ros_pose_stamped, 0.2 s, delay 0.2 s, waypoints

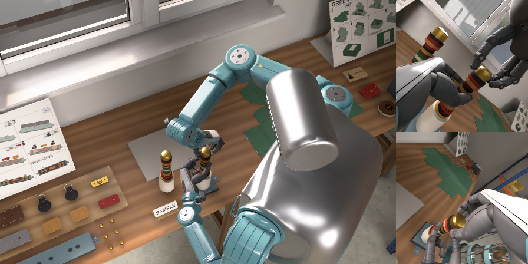R 349 -113 231, 0 0 -100, -50 -87 0, 39, tips 15 20 124, 24 74 126, 7 74 125. L 351 -109 171, -13 -99 -4, -99 13 0, 11, tips 15 -29 124, 15 -66 125, 6 -45 63. Base. Camera -52 675 1558, 29 -51 -81, -84 -54 4
right_pose: {position: {x: 0.3491, y: -0.1129, z: 0.2314}, orientation: {x: 0.966, y: -0.259, z: 0.001, w: 0.000}}
right_gripper: {position: 0.0392}
right_thumb: {thumb_x: 0.0150, thumb_y: 0.0197, thumb_z: 0.1245}
right_index: {index_x: 0.0242, index_y: 0.0739, index_z: 0.1256}
right_middle: {middle_x: 0.0066, middle_y: 0.0740, middle_z: 0.1250}
left_pose: {position: {x: 0.3512, y: -0.1085, z: 0.1713}, orientation: {x: 0.474, y: -0.542, z: 0.457, w: 0.522}}
left_gripper: {position: 0.0115}
left_thumb: {thumb_x: 0.0152, thumb_y: -0.0290, thumb_z: 0.1240}
left_index: {index_x: 0.0149, index_y: -0.0663, index_z: 0.1249}
left_middle: {middle_x: 0.0064, middle_y: -0.0447, middle_z: 0.0629}
base: {forward: 0.0000, left: 0.0000, turn_left: 0.000}

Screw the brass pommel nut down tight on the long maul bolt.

right_pose: {position: {x: 0.3491, y: -0.1129, z: 0.2314}, orientation: {x: 0.966, y: -0.258, z: 0.001, w: 0.000}}
right_gripper: {position: 0.0395}
right_thumb: {thumb_x: 0.0146, thumb_y: 0.0193, thumb_z: 0.1245}
right_index: {index_x: 0.0242, index_y: 0.0731, index_z: 0.1256}
right_middle: {middle_x: 0.0066, middle_y: 0.0745, middle_z: 0.1250}
left_pose: {position: {x: 0.3516, y: -0.1084, z: 0.1711}, orientation: {x: 0.474, y: -0.542, z: 0.457, w: 0.522}}
left_gripper: {position: 0.0000}
left_thumb: {thumb_x: 0.0165, thumb_y: -0.0455, thumb_z: 0.1191}
left_index: {index_x: 0.0180, index_y: -0.0498, index_z: 0.1200}
left_middle: {middle_x: 0.0064, middle_y: -0.0437, middle_z: 0.0641}
base: {forward: 0.0002, left: 0.0003, turn_left: 0.001}
